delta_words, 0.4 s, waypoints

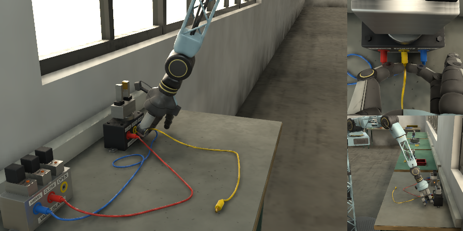R -92 475 1147, -40 89 21, 40 -3 92, 0, tips 0 -13 157, 30 111 168, 0 10 159, -30 109 168. Camera 514, 0 34 94, 100 0 0

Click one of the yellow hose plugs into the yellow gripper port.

R left 11 up 2 away 1 tipaway 0 close 1t500507497i500502499m500487494r500493504
